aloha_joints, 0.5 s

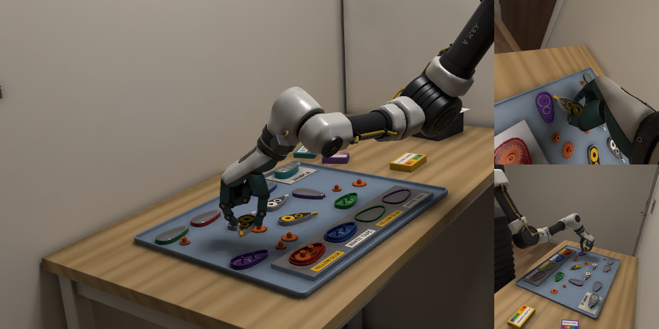R joints 3 32 96 2 -75 55, 437 -485 67, 0 0 -100, 65 -76 0, 17, tips 15 24 124, 15 68 125, 6 43 65, -10 41 58, -22 41 53. Torso joints 387. Base. Camera 1127 418 546, -58 -75 -31, -77 63 -8
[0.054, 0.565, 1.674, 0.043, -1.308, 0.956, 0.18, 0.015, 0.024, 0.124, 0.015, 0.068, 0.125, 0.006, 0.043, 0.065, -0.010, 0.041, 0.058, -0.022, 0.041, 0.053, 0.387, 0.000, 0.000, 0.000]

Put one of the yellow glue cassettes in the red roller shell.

[-0.150, 0.840, 1.811, 0.657, -0.941, 0.287, 0.02, 0.015, 0.031, 0.123, 0.016, 0.061, 0.124, 0.006, 0.044, 0.065, -0.011, 0.042, 0.058, -0.021, 0.041, 0.053, 0.387, 0.000, 0.000, 0.000]
